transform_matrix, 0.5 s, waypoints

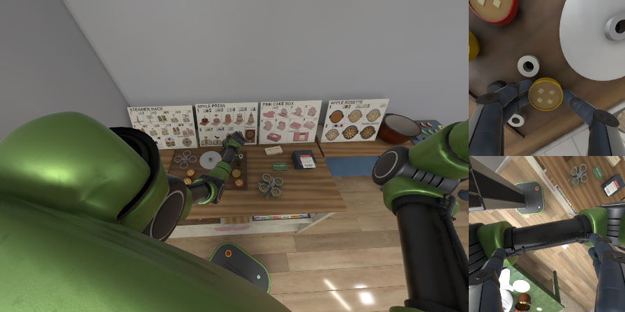R 274 -202 1500, 0 0 -100, 100 0 0, 126, tips 0 -75 146, 12 74 147, -12 74 147. L 604 413 832, 0 0 -100, 19 98 0, 44, tips 0 30 145, 12 -30 147, -12 -31 146. Base. Head 33 54. Camera 97 41 1706, 49 32 -81, 54 -84 0
right matrix: 0.000 1.000 -0.002 0.274 1.000 0.000 -0.001 -0.202 -0.001 -0.002 -1.000 1.500; gripper: 0.126; thumb: 0.000 -0.075 0.146; index: 0.012 0.074 0.147; middle: -0.012 0.074 0.147
left matrix: -0.982 0.191 -0.001 0.604 0.191 0.982 -0.003 0.413 0.000 -0.003 -1.000 0.832; gripper: 0.044; thumb: 0.000 0.030 0.145; index: 0.012 -0.030 0.147; middle: -0.012 -0.031 0.146
base: 0.000 0.000 0.000
head: 0.576 0.942

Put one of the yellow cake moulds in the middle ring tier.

right matrix: 0.000 1.000 -0.001 0.274 1.000 0.000 0.000 -0.202 0.000 -0.001 -1.000 1.500
left matrix: -0.974 0.227 0.001 0.620 0.227 0.974 -0.003 0.343 -0.001 -0.003 -1.000 0.878; gripper: 0.029; thumb: 0.000 0.017 0.142; index: 0.012 -0.019 0.145; middle: -0.012 -0.020 0.144
